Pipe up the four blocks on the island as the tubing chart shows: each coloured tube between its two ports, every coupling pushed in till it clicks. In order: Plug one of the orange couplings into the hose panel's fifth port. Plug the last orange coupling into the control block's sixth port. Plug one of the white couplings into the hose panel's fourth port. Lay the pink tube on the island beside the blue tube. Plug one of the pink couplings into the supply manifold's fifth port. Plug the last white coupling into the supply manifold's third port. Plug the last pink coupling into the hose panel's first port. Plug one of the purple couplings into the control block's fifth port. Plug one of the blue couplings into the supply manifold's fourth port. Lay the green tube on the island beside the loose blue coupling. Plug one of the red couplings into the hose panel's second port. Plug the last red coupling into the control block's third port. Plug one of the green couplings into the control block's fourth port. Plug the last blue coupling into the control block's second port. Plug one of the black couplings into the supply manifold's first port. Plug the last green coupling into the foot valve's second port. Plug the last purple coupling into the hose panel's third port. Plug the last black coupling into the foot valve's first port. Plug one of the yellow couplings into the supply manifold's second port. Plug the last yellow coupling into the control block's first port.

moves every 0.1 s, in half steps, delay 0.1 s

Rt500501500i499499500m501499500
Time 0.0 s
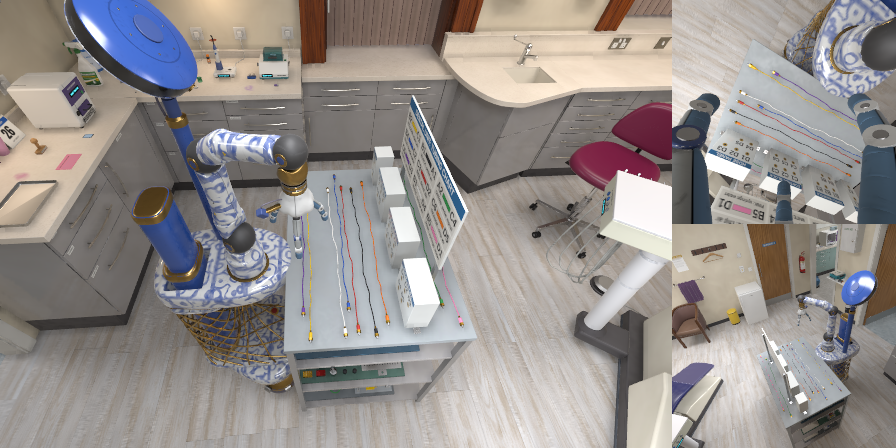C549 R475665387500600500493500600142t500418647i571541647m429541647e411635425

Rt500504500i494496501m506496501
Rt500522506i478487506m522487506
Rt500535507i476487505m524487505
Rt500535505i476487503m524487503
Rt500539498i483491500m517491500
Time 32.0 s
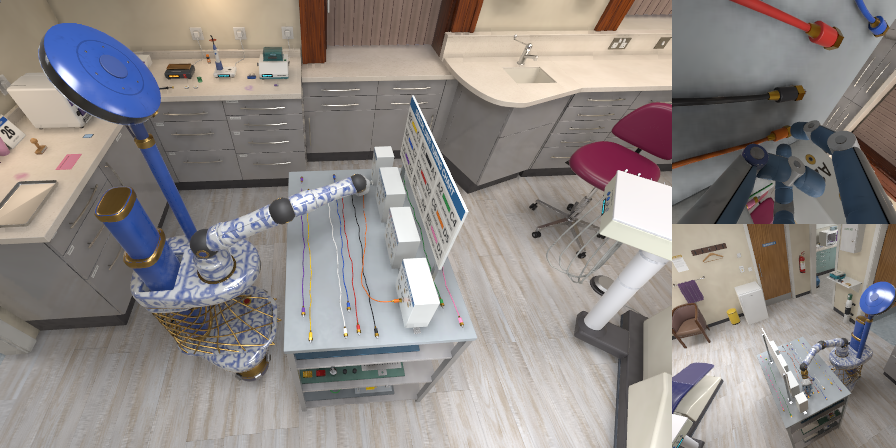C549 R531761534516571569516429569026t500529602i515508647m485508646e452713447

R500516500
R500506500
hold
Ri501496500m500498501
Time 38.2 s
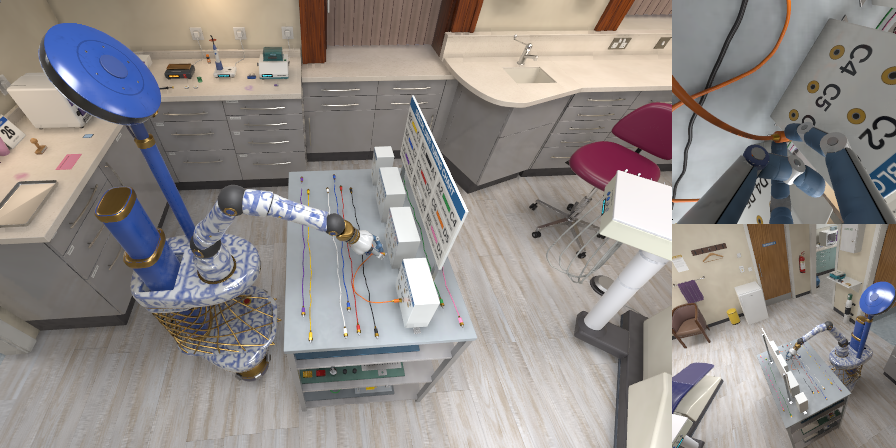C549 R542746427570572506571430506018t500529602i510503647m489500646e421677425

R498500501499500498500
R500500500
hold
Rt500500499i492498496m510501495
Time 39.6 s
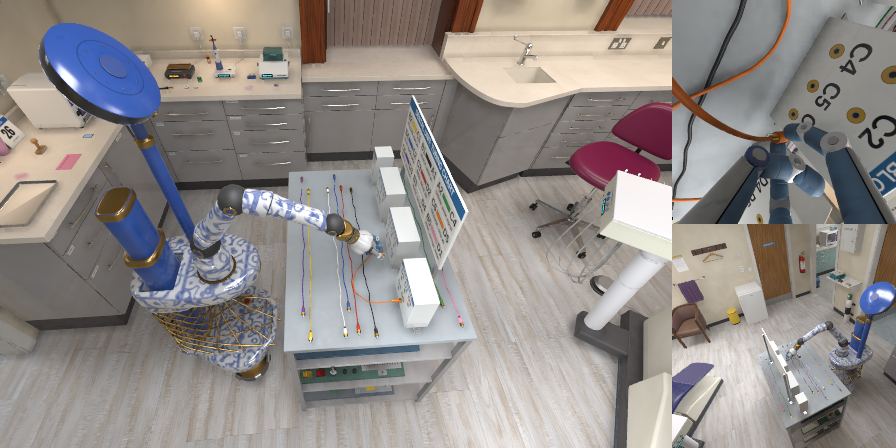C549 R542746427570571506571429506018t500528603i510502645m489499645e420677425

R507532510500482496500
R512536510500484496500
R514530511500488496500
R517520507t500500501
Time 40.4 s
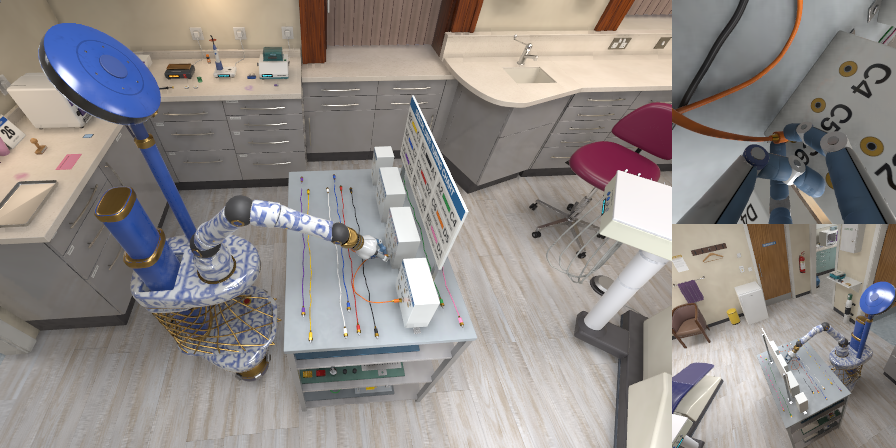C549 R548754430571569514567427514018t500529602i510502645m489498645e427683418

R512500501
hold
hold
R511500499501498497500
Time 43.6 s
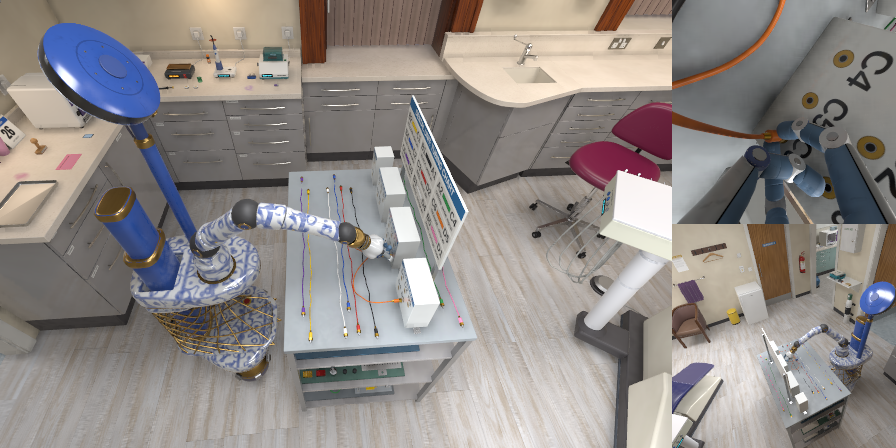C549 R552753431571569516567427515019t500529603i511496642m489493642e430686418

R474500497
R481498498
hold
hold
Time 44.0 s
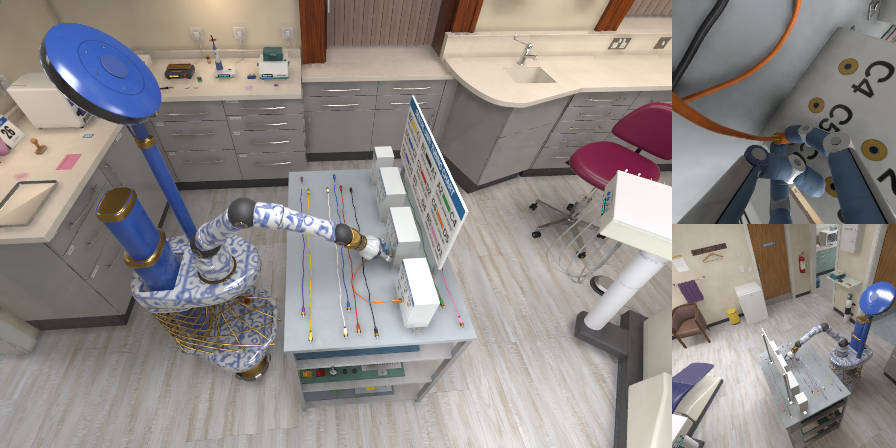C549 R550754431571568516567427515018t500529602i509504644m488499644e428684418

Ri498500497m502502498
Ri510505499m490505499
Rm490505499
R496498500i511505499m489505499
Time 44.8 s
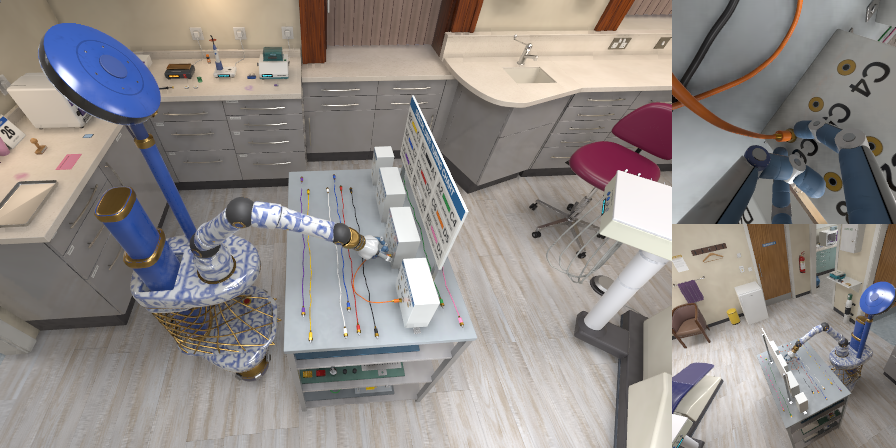C549 R548753430571568516567427515031t500529602i518510645m481507646e427683418

Rm503501501
Rt500500501
Rm501500500
hold
R497496499
R487482497500502500500
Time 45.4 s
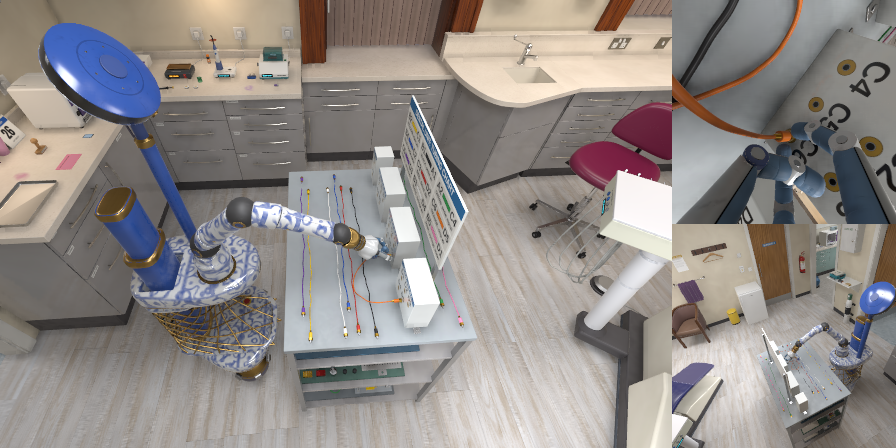C549 R548753430571568516567427515027t500529602i515509647m485508647e427683418

R476466492500508500500
R468466480500518500500
R467474469500528500500
R470482457501536502500
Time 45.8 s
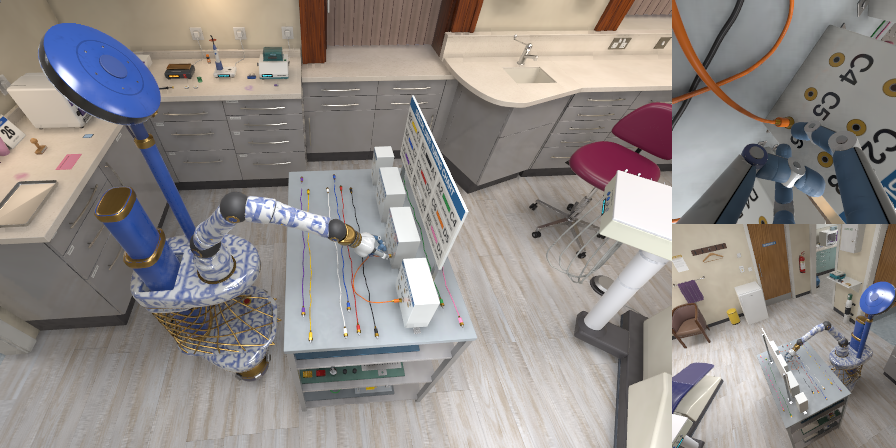C549 R543748427573568509568427509026t500529602i515509647m485508647e420677423

R470486452499538503500
R471490450499538503500
R471492450498538501500
R473494449498538501500
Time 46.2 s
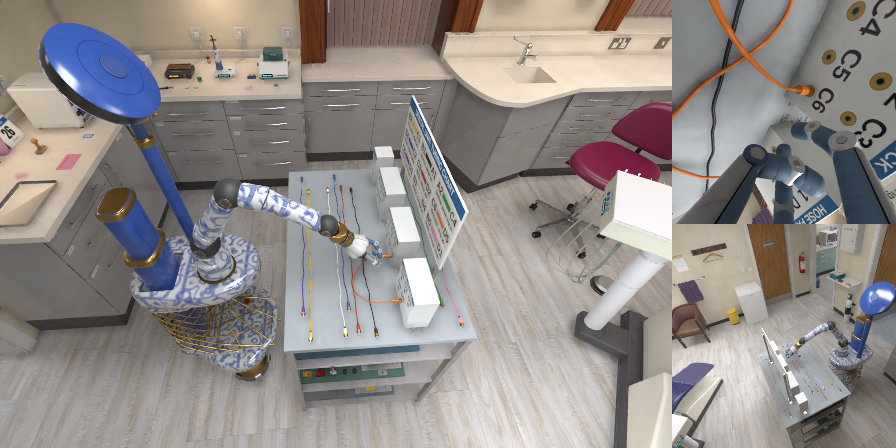C549 R537745416572569490568428490026t500529602i515509647m485508647e416673433

R473496449498540501500
R472496447499540503500
R473496449499538503500
R473498449498540501500
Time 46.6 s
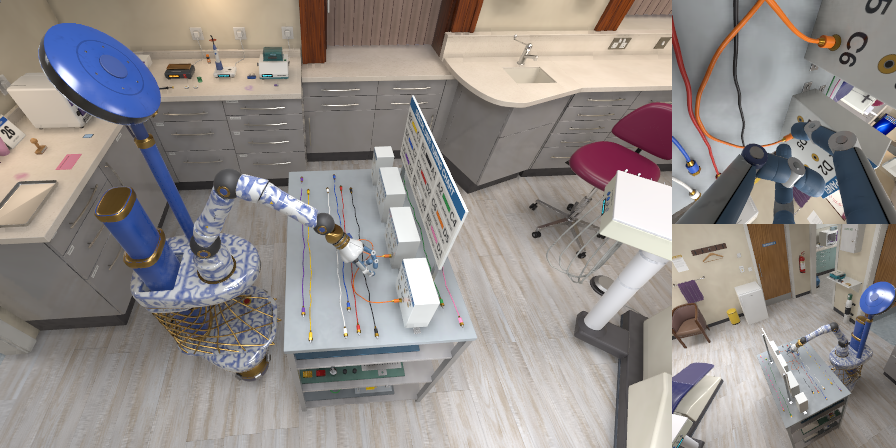C549 R531745406567569473564428473026t500529603i515509647m485508647e415673440

R473500449498540501500
R474498448500538500500
R475500445500538500500
R474502448498540501500
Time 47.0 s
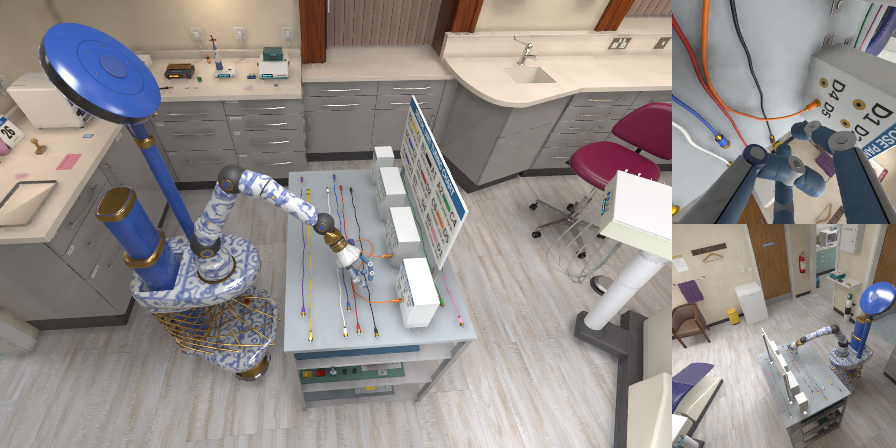C549 R525744395557570456554428456026t500529602i515509647m485508647e417675447

R475502450499538503500e525518514
R474504448499538503500e528518506
R476506447500538500500e530522507
R477508449500538500500
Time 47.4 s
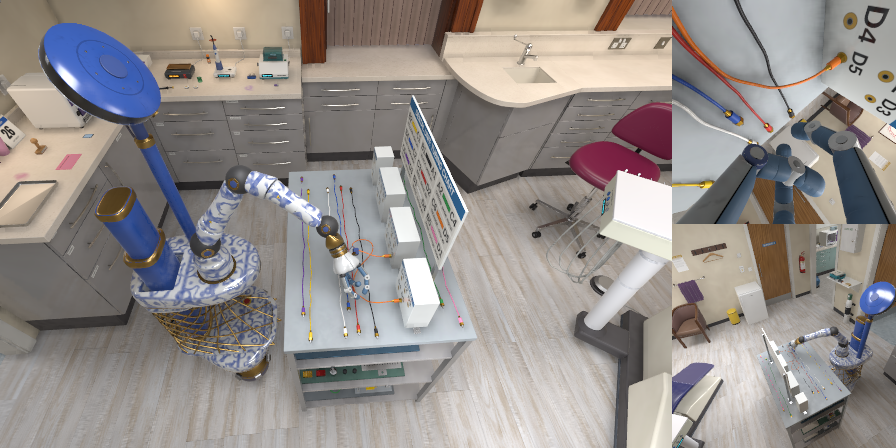C549 R519745381539571441539429441026t500529603i515509647m485508647e424679450

R476510447500538500500
R476514447500538500500
R477518449500536500500
R477520449500536500500
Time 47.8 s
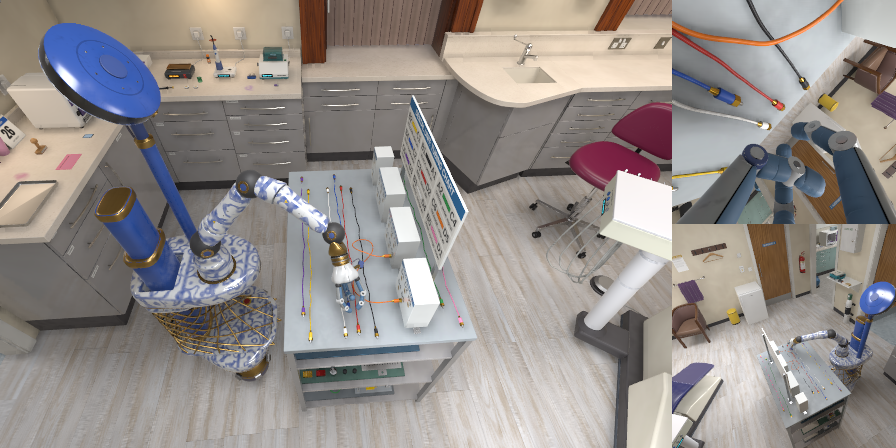C549 R513748370522571433521429432026t500529602i515509647m485508647e432686449

R479524452501532502500
R484536463499520503500
R489540477
R493528490499502498500
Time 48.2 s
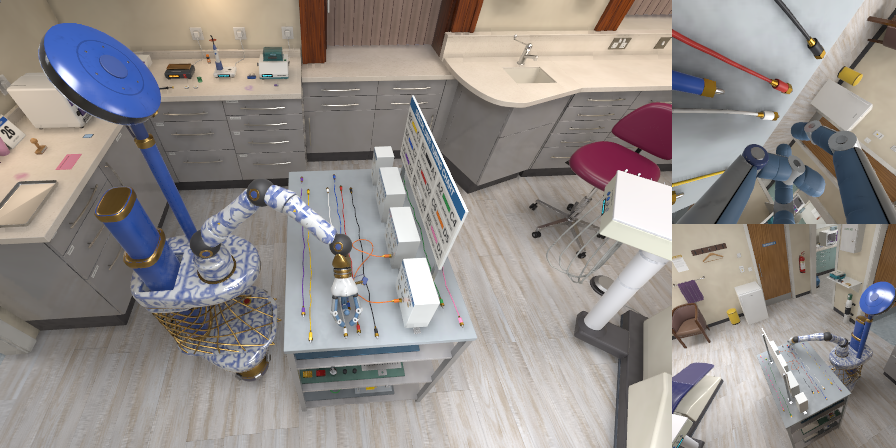C549 R509753361508571430509430429026t500529603i515509647m485508647e437691447

hold
hold
hold
R503518501500504500500
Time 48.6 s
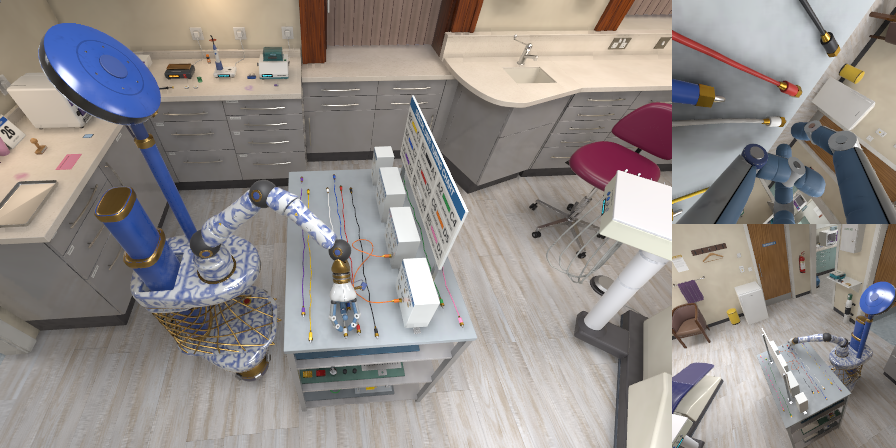C549 R508757360508571430508429430026t500529602i515509647m485508647e438692447

R505536502500506500500
R505540502500506500500
R503532501
R500518500
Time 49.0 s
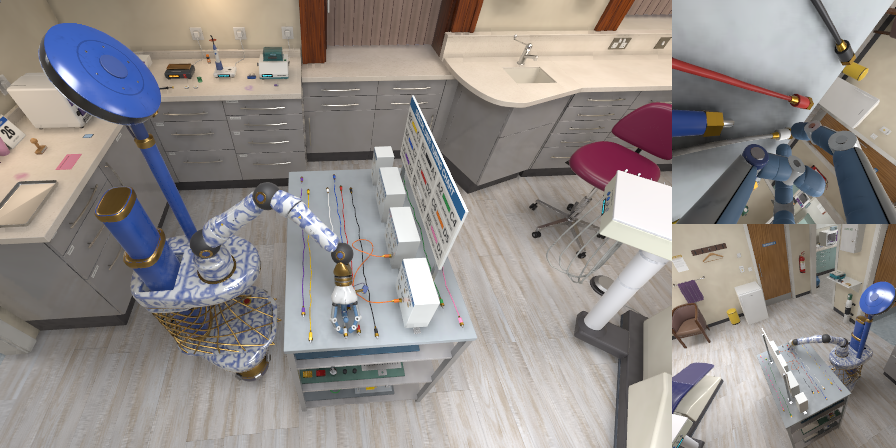C549 R509762360506571430505429429026t500529603i515509647m485508647e441695448

hold
Ri500497500m500498500
Ri501495500m500496500
Ri492491500m508492500
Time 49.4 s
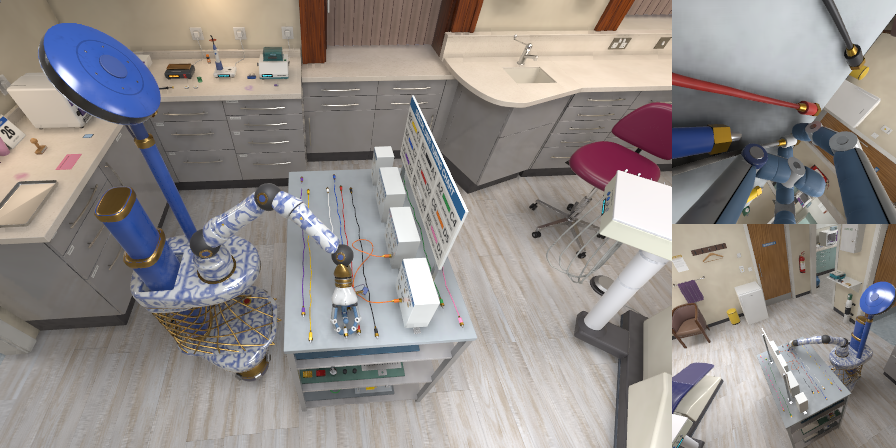C549 R509764360506571429505429430027t500529603i515510647m485510647e442696448

Ri484488492m515488492
hold
Ri489489492m510490493
Ri490491493m509492494
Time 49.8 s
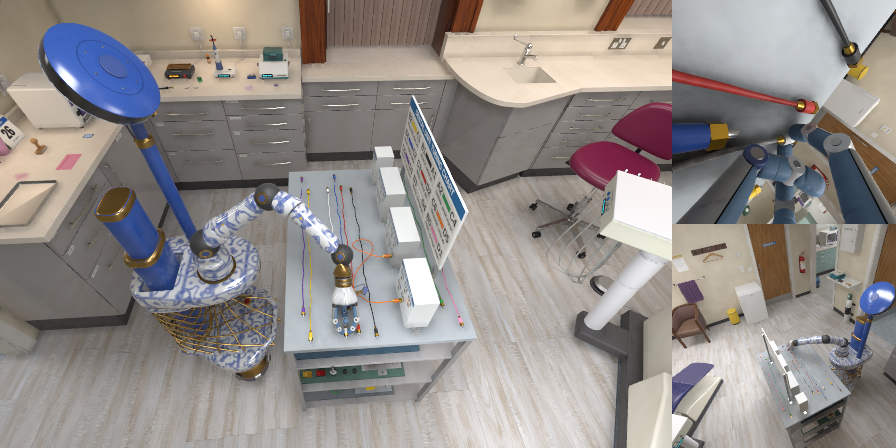C549 R509764360506570429505429430021t500529602i512507647m489507646e442696448

Ri491491494
Rm508493495
Rm507493495
Rt500500499i492491494
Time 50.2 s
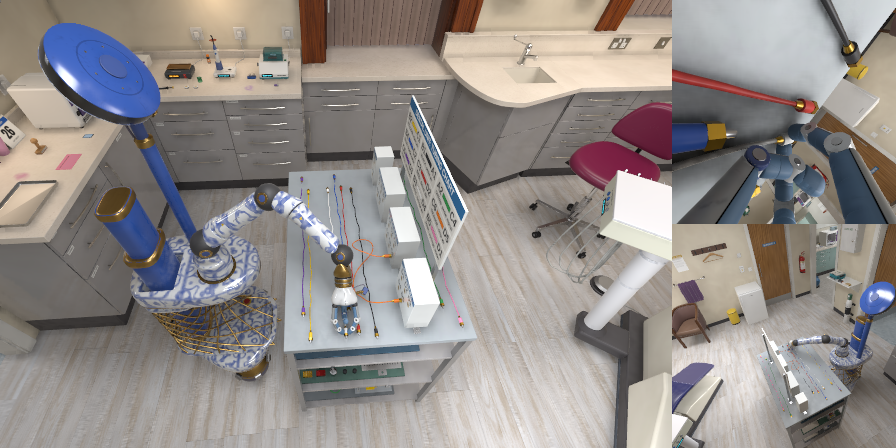C549 R509763360506570429505429430021t500529603i512507647m489506646e442696448

Rm507492496
Ri493491495m506492496
hold
Rt500500501m505492497
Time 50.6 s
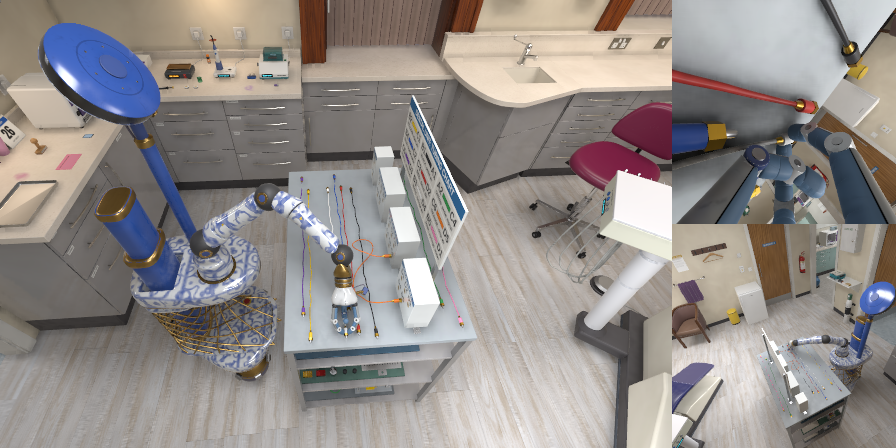C549 R509764360506570429505429430021t500529602i512507646m489506646e442696448

Ri494491496
R499506503m504492497
R501504502i495491496
R501504502i495491496
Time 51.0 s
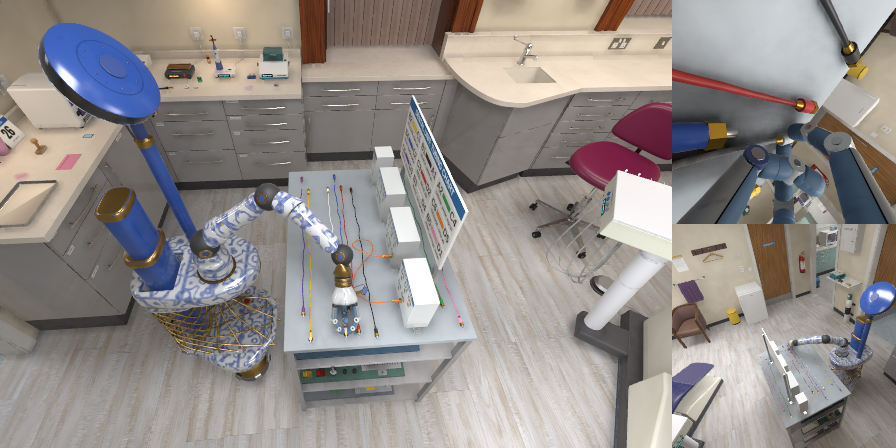C549 R509763360506570429505429430020t500529603i512505646m488505646e442696448

Rt500500499
Rt500499498i496493497m504494497
hold
Ri490497497m510497497
Ri483494492m517494492
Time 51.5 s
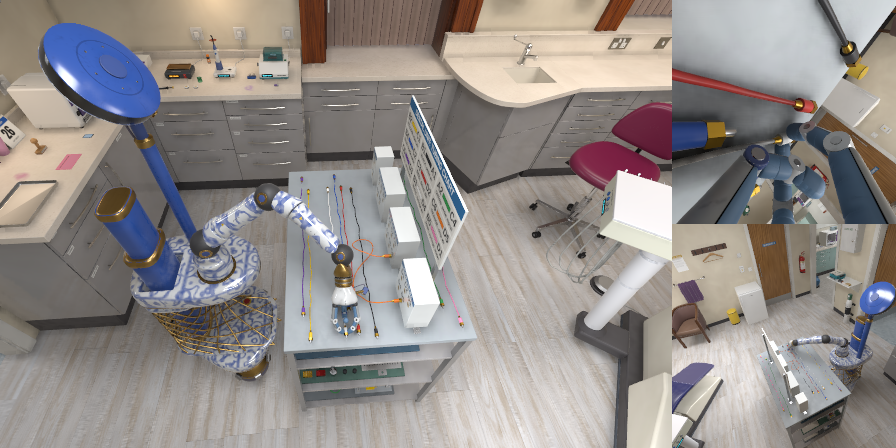C549 R509763360506570429505429430020t500528601i512505646m488505646e442696448

Rt500501501
Rt500501502i484492491m516492491
hold
hold
hold
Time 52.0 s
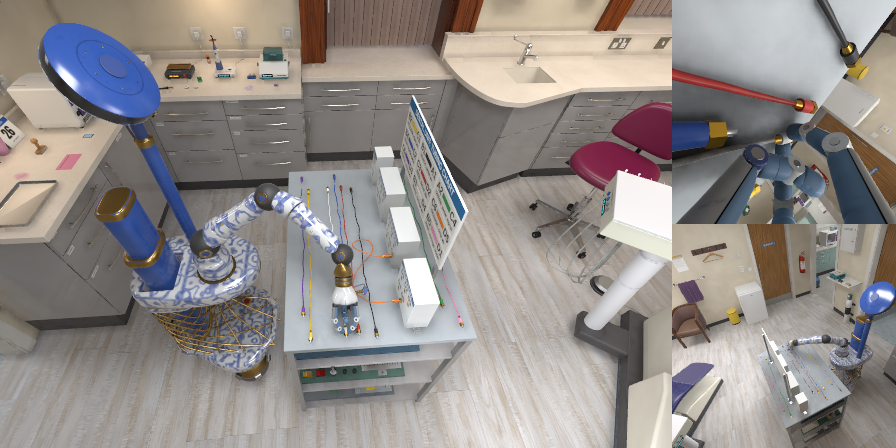C549 R509763360506570429505429430019t500529603i511505647m489505647e442696448

hold
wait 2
R498488501501494502500t500500499
R499468503501488502500
R501458506500478500500i484496492m515497492
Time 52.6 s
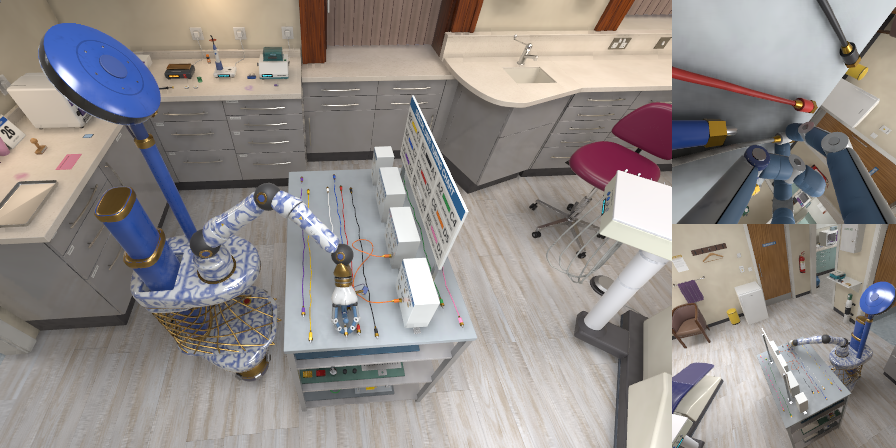C549 R509762360506571429506429430018t500529602i511502646m489502646e441695448

R508460512500468500500t500500501i484499493
R513464518501464502500m516499493
R517466521500464500500
R517470521502464499500
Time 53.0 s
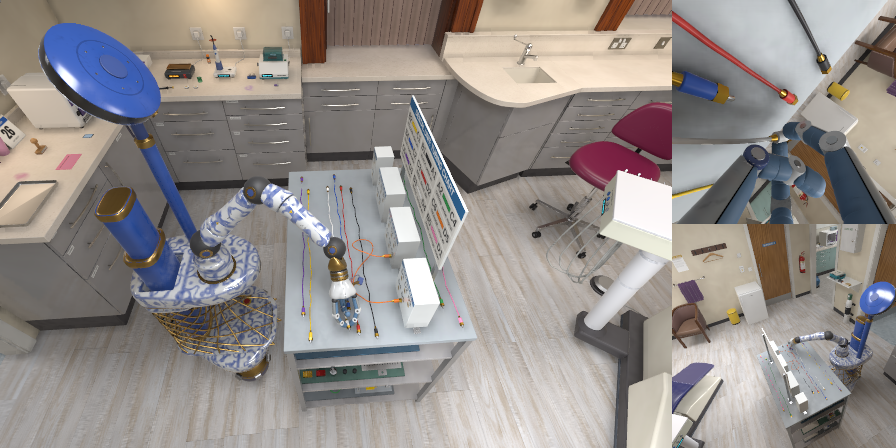C549 R512753363523571433523429433018t500529603i511501646m489501646e431685447

R518472522502462499500
R520476523500462500500
R523478524500462500500
R523480524500462500500
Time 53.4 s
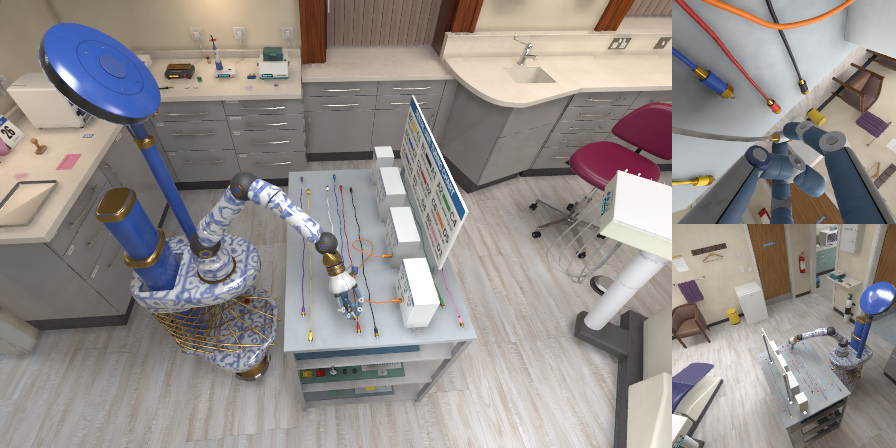C549 R516748369540571442541429442018t500529603i511501646m489501646e423678442

R523484524503462501500
R527490527503462501500
R528492526502462499500
R527496527500462500500
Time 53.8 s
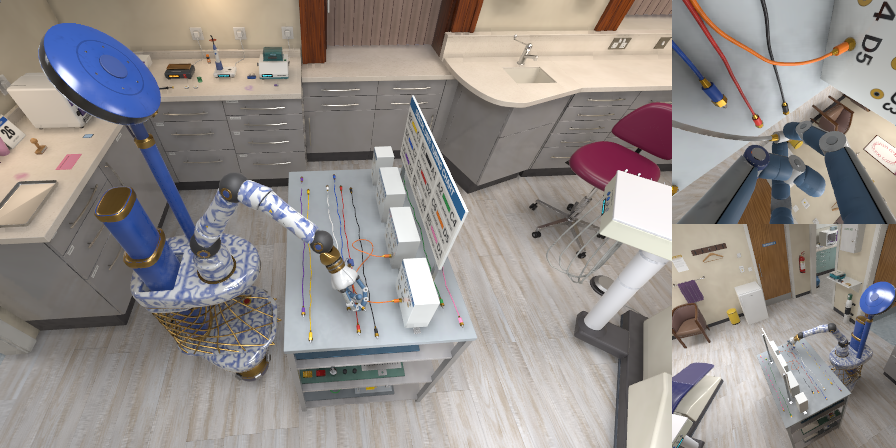C549 R522745374553571454554430453018t500529603i511501646m489501646e419675436

R527500527500462500500
R528500526502462499500
R528500526502462499500
R528500526502462499500
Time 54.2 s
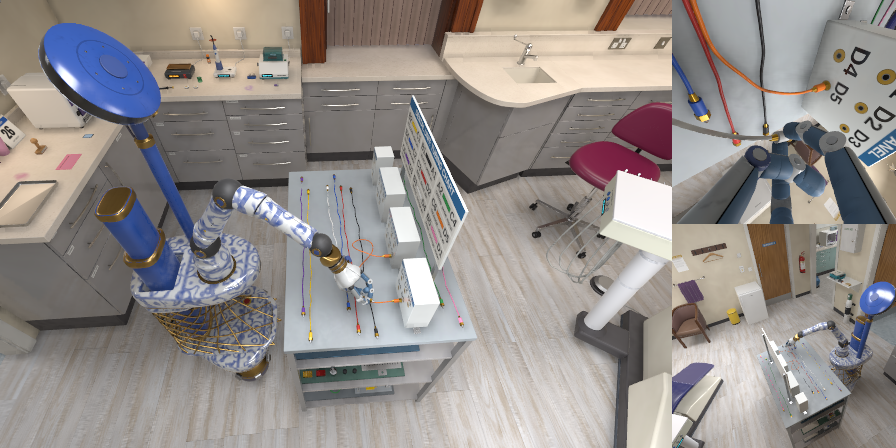C549 R529744381564571471565430472018t500529603i511501646m489501646e416674425

R531502527502462499500
R530502525502462499500
R532502524502462499500
R534502523503462501500
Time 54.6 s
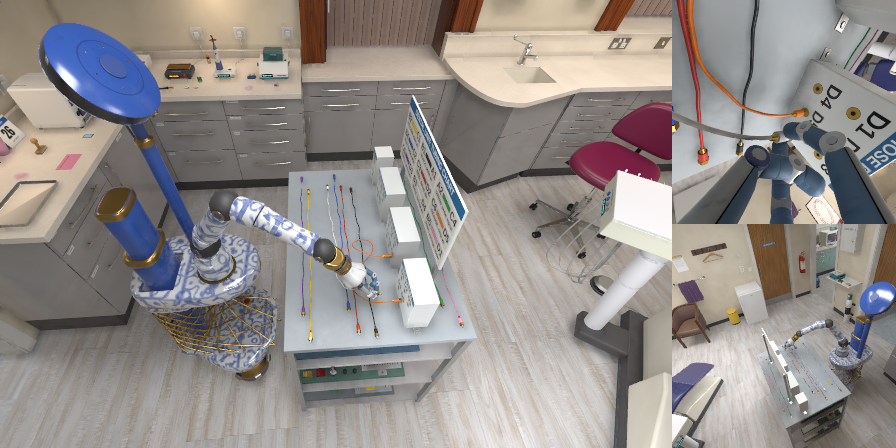C549 R535744387570571490570429491018t500529603i511502646m489501646e417677414

R535504521503464501500
R537508515502476499500
R538512510502488499500
R526510507
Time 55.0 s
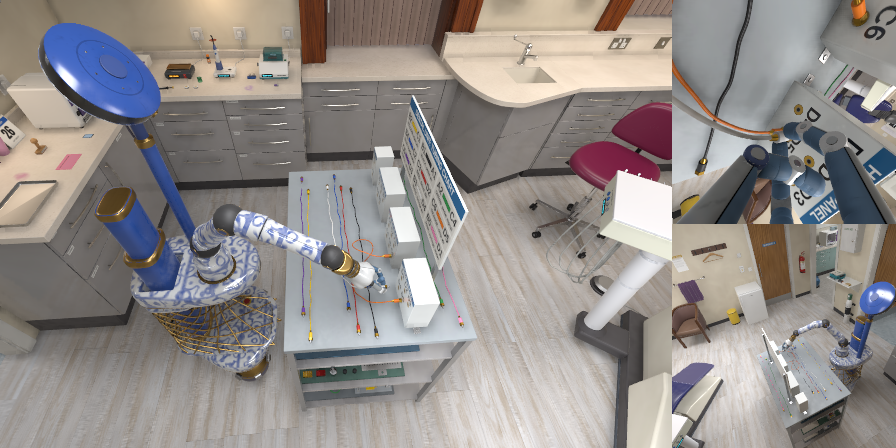C549 R542745392570571504571430505018t500529603i511502646m489501646e421682408

R510504502
R500498500
hold
hold
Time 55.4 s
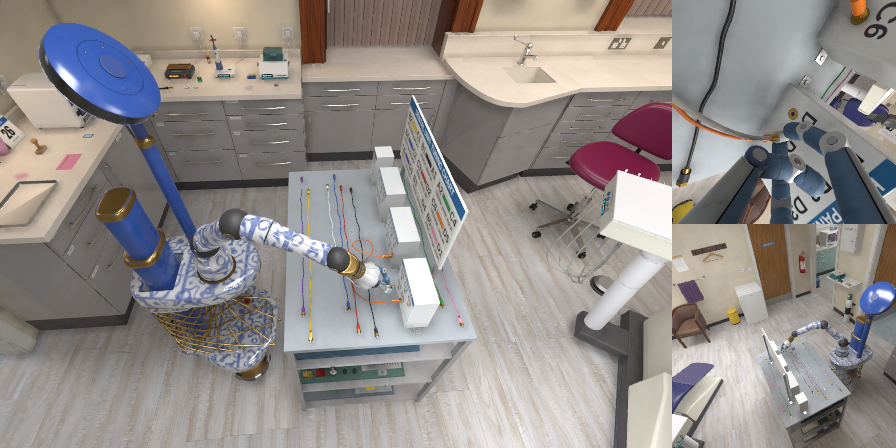C549 R545746393570571506571430506018t500529603i511502646m489501646e424685407

hold
Ri483496490m517497490
Ri482496489m518497489
hold
Ri482498490
Rm518499491
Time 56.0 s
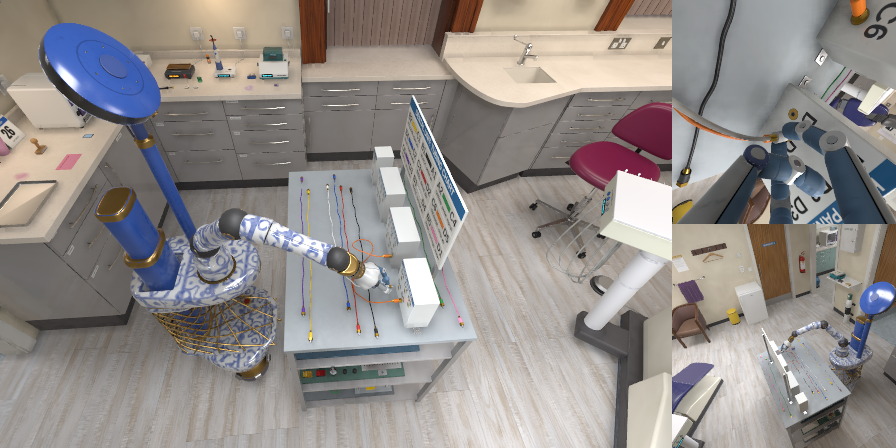C549 R545746393570571506571430506018t500529603i511500645m489500645e424685407

Rt500500499i483498491
hold
hold
hold
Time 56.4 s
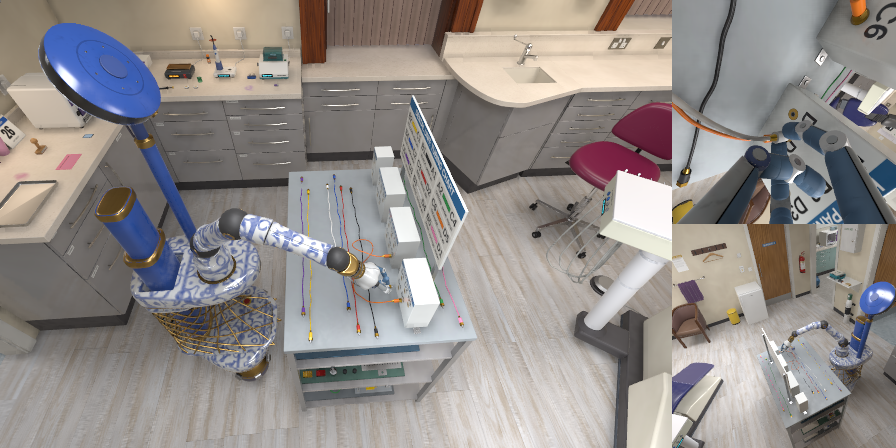C549 R545746393570571506571430506018t500529602i511500645m489500645e424685407

hold
R505518506499494498500t500500501
R510536511500490496500
R514540511500492496500
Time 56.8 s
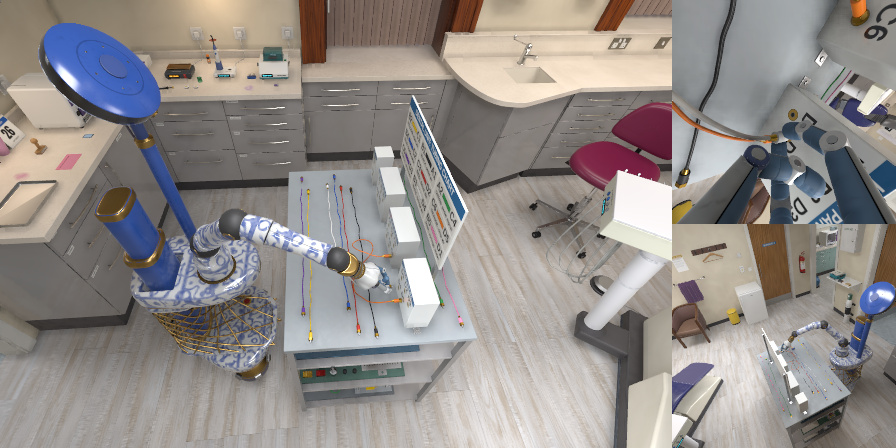C549 R545747393570571507570429507018t500529602i511500645m489500645e424685406

R514528511
R515516508
R517506503t500500499
R525500501
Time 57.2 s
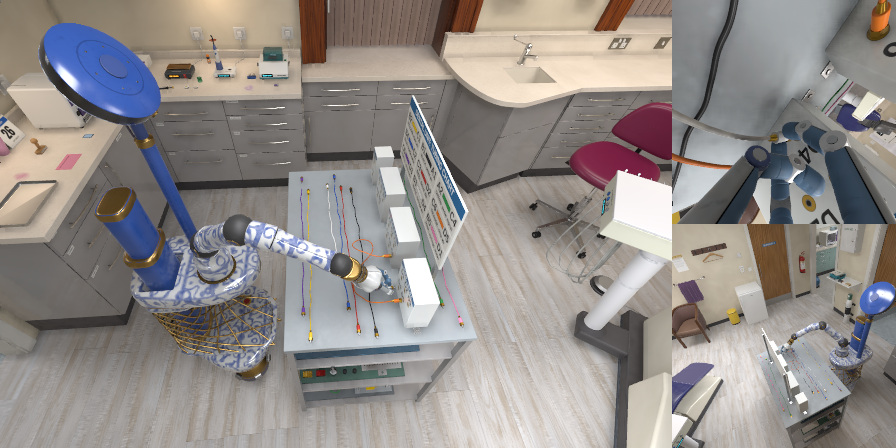C549 R549754395571570509569428510018t500529603i511500645m489500645e427689404

R530498503
R521498503
hold
R507500501
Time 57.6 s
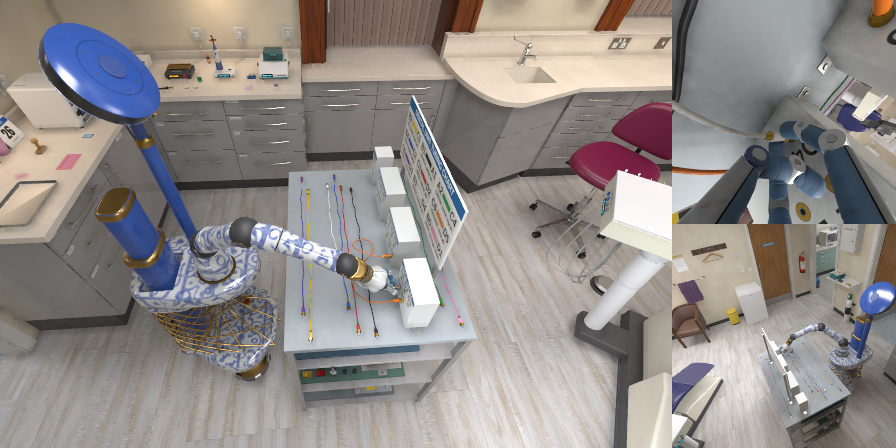C549 R553754396571570510569428509018t500529602i511497644m489496644e431692405

hold
hold
R503498501
R498496501
R504496503
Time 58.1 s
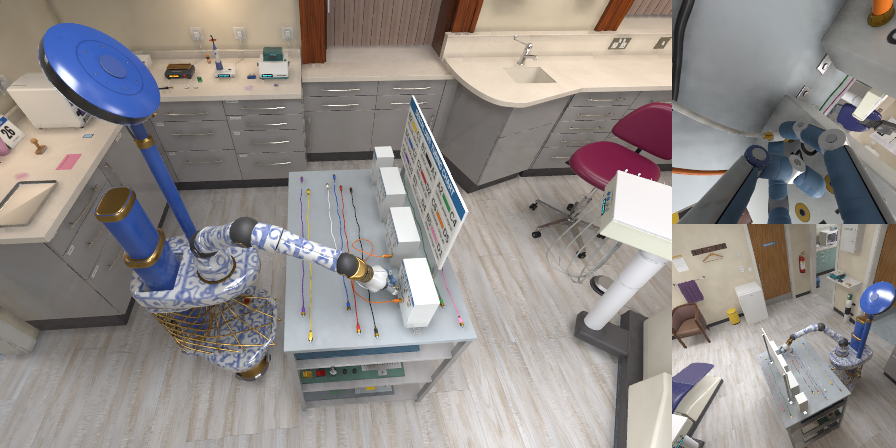C549 R553753396571570509569428509018t500529602i511497644m489496644e431692405

R510498502
R513498503
hold
hold
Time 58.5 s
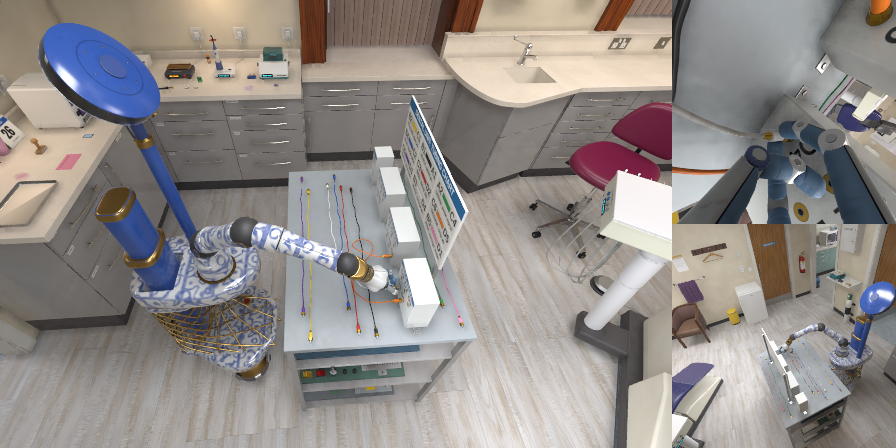C549 R553753396571570509569428509019t500529602i511496643m489494643e431692405

R513498503
R517496503
R518496505
R518498505
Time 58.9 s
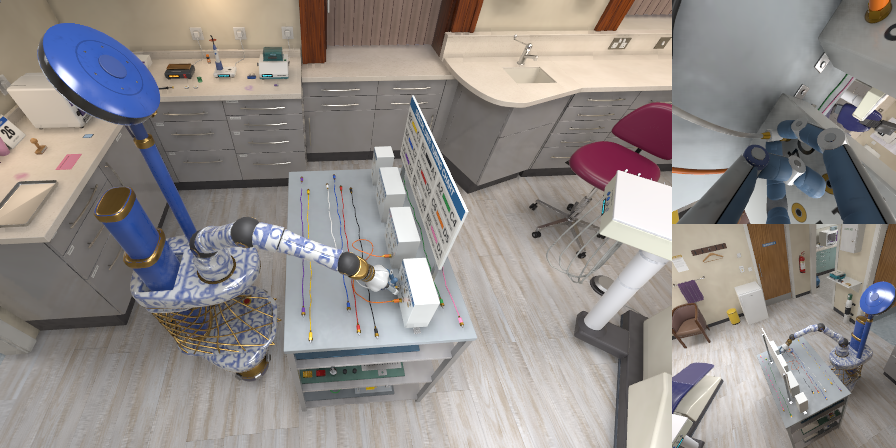C549 R554753396571570509569429509020t500529602i511494643m490493642e432693405

R515500504501502497500
Rm517508495
Rt500499499i483507495
Rm517509495
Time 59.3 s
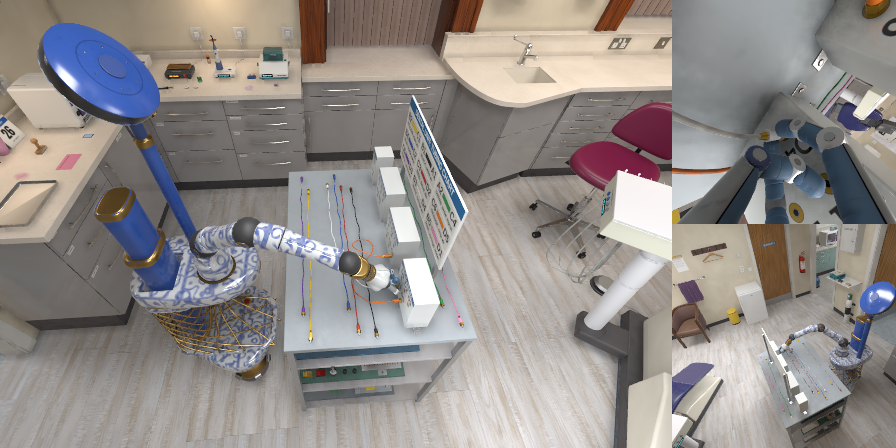C549 R555752396571570509569428509021t500528601i511492642m490491642e432693406

hold
R515500504t500500501
R517500503499498498500
R517500503
R513498503
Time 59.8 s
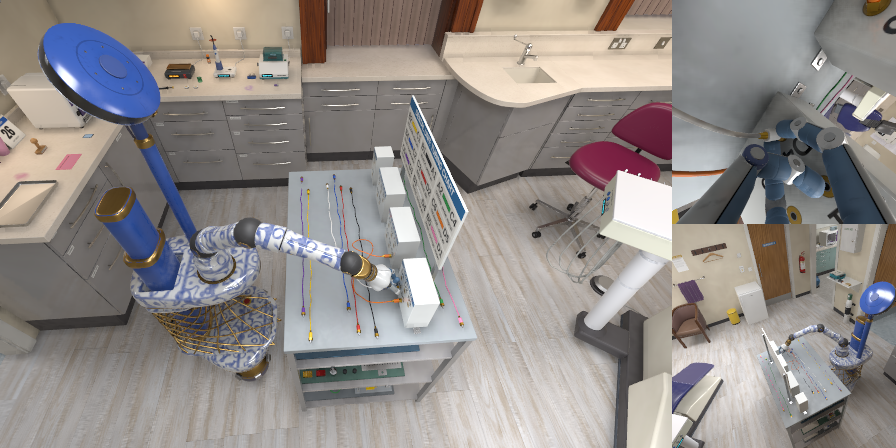C549 R556752396571570509569429510021t500528602i511493642m490491642e433694406

hold
R513500503
hold
hold
R501500502
